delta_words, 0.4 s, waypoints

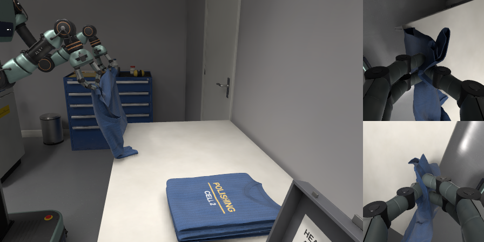R -354 195 1068, 38 93 6, -80 35 -49, 0, tips 0 -8 146, 12 6 148, -12 12 145. L -444 195 1611, 37 93 6, 91 -35 -21, 0, tips 0 9 145, 12 -5 147, -12 -5 146. Base. Camera 559, 1 31 95, 100 -2 0

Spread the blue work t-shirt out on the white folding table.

R right 17 up 61 near 3 tipaway 1 ccw 1 tipright 7t500529482i500473485m500481492 L right 15 up 61 away 5 tipaway 1 tipright 7t500472482i500523487m500522488
